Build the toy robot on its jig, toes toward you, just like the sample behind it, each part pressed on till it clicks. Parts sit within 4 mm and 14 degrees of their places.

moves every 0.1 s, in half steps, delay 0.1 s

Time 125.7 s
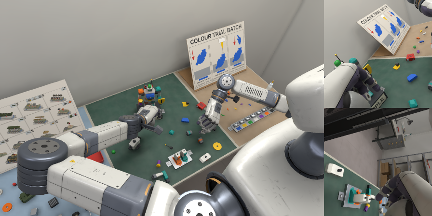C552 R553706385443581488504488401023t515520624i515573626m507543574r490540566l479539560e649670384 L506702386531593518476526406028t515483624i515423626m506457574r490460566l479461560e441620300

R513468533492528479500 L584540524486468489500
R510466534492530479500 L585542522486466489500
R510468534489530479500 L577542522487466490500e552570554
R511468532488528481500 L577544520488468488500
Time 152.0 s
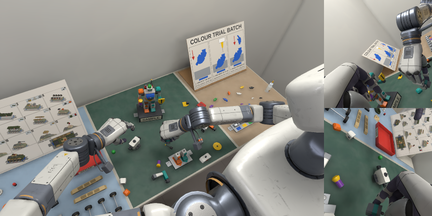C552 R517717372497598521401499488007t515530624i517559625m507545563r490543556l478542551e621677385 L476684358532586539445550433023t515479624i515427626m506456574r490460566l479461559e437615255

R532490482534484506500t501512497i501488496
R530492481534484506500t502511497i501489496
R532492482534484506500t502509498i501491497
R532492482534482509500t501508498i501492497
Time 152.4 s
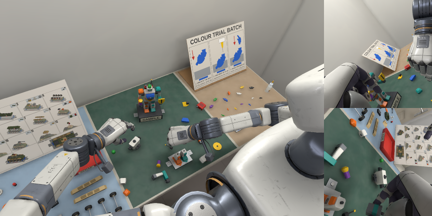C552 R523715369490591541403499477007t515530624i516559625m507545563r490543556l478542551e628678384 L476684358532586539445550433023t515479624i515427626m506456574r490460566l479461559e437615255

R534494483533482510500t501507498i501493498m500500501r500500501l501499501
R531496483532484512500
R531498483532484512500m500500502
R530500485532482512500t500507499r500500501l500500501
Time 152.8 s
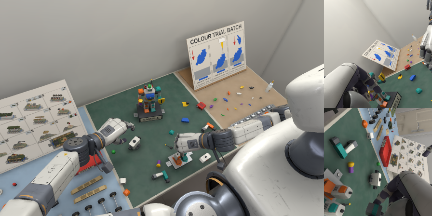C552 R530712366475574562407499464008t516530624i516560626m507545564r490542557l478541552e637678382 L476684358532586539445550433023t515479624i515427626m506456574r490460566l479461559e437615255

R528504488531482514500
R526512487529484515500e547494484
R521524489525486513500
R513532494518490508500
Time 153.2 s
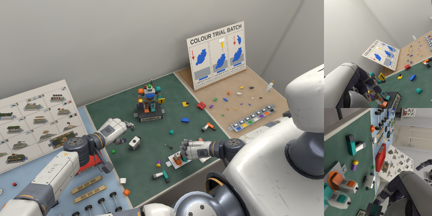C552 R535713363460556573412499452008t516529625i516560626m507545565r490542558l478541552e647677378 L476684358532586539445550433023t515479624i515427626m506456574r490460566l479461559e437615255

R506532497509494505500
R503526499503498502500
R500516500
hold
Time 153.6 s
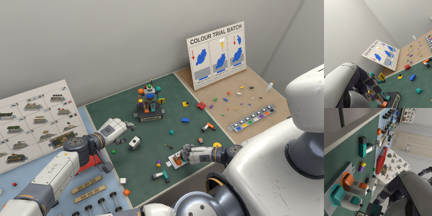C552 R536719363456550575414500449008t516529625i516560626m507545565r490542558l478541553e651678374 L476684358532586539445550433023t515479624i515427626m506456574r490460566l479461559e437615255

hold
hold
Rt501511497i502489497
Rt501516495i502484494
Rm500500499r500500499l501500499
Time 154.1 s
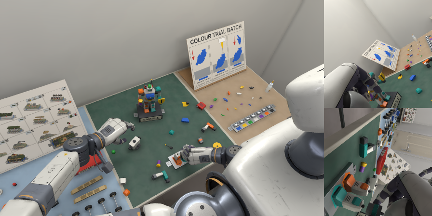C552 R536719363456550575414500449008t516530625i516559626m507545565r490542558l478541553e651678374 L476684358532586539445550433023t515479624i515427626m506456574r490460566l479461559e437615255

Rt501516495i503483494m500500498r500501499
Ri503484494
Rr500501499
hold
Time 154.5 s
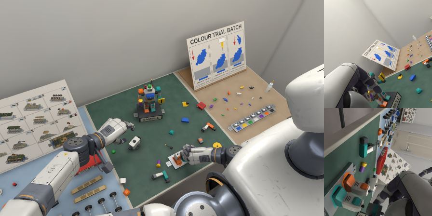C552 R536719363456550575414500449007t516530624i516559626m507545563r490543557l479541552e651678374 L476684358532586539445550433023t515479624i515427626m506456574r490460566l479461559e437615255

R499502502498498499500
R496506502
R499508502
R500506500
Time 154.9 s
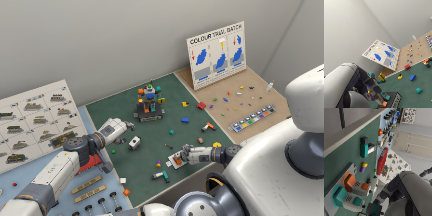C552 R536720363455551574414500448007t516530624i516559626m507545563r490543556l479541551e651678374 L476684358532587539445550433023t515479624i515427626m506456574r490460566l479461559e437615255

R500504500
R500506500
R500506500
R500506500
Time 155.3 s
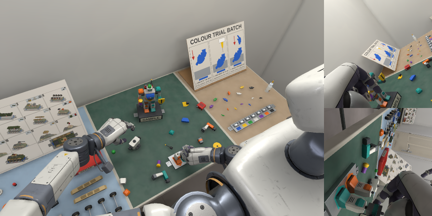C552 R536721363455551574414500448007t515530624i516559626m507545563r490543556l479541551e651679374 L476684358532586539445550433023t515479624i515427626m506456574r490460566l479461559e437615255

hold
hold
hold
R500506500
R500512500500502500500
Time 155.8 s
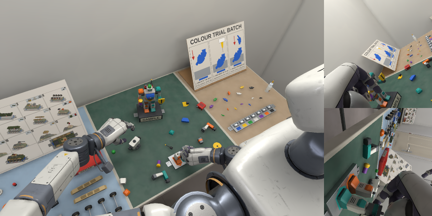C552 R536722363455551574414500448007t515530624i516559626m507545563r490543556l479541551e651679374 L476684358532586539445550433023t515479624i515427626m506456574r490460566l479461559e437615255

R500516500
R500518500499502497500t504520494i503481493
R502516501499502497500t506523492i504478491
R502512501t508526490i505475489
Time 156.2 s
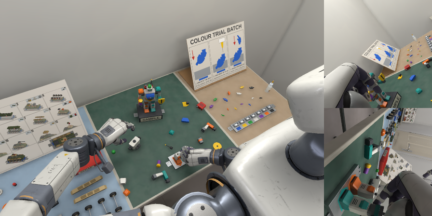C552 R535723363456550575414500449007t512530624i516559625m507545563r490543556l479541551e651680372 L476684358532586539445550433023t515479624i515427626m506456574r490460566l479461559e437615255

R501502503498498499500t508529489i505472487
R502494501499496497500t508532487i506469485
R502492501t508533485i507468483
R500490500t506531487i505471485r500500499l500501499
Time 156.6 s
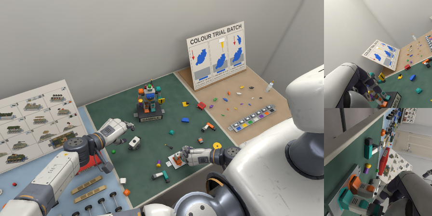C552 R536723363456551574414500449006t515531624i516559626m507545563r490543556l479541551e651679373 L476684358532586539445550433023t515479624i515427626m506456574r490460566l479461559e437615255

Rt504526491i504475489
R500492500t504529489i505472487 L501498498
Rt504532486i505469484
Rt504533485i505467482
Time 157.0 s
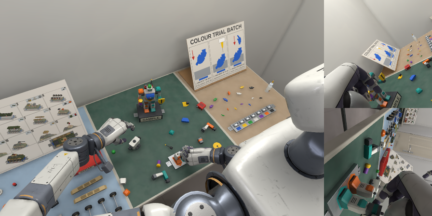C552 R536722363456551574414501448006t517531624i517559626m507545563r490543556l478542551e651679374 L476684358532586539445550433023t515479624i515427626m506456574r490460566l479461559e437615255

Rt503526490i504474488
R500496500499500502500t501509498i501491497
R500498500t500499500i500501500
Rt500497500i500503500
R501500498t500495500i500505500
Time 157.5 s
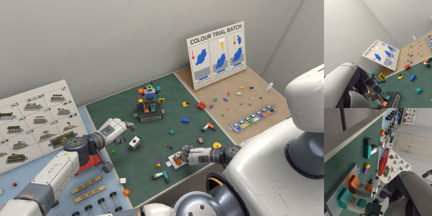C552 R536722363455551574415500448009t517529625i517561626m507545563r490543556l478542551e651679374 L476683358532586539445550433023t515479624i515427626m506456574r490460566l479461559e437615255

Rt498489499i499513499m500499505r500498504l500498503
Rt498492499i499511499m500498507l500499503
Rt499497500i499506500m499498507r500498507l501498506
Rt499501500m499500506l500499503
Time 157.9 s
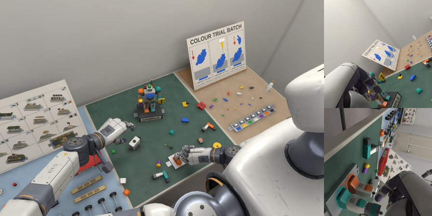C552 R536722363455551574414500448023t516520624i516572625m507543569r490541559l478541553e651679374 L476684358532586539445550433023t515479624i515427626m506456574r490460566l479461559e437615255

Rr500500504l501498503
R503502499m500501503r500500502l501499503
Rr500500502
R500502500r500500502l500500502
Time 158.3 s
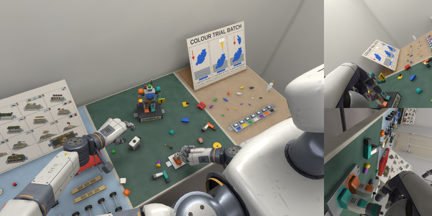C552 R536722363455551574414500448022t515521624i516572626m506543573r490541564l479539557e651679374 L476684358532586539445550433023t515479624i515427626m506456574r490460566l479461559e437615255

hold
hold
R505490491t500496500i500504499
R511480481
R519468472499498502500t500496500i499504500
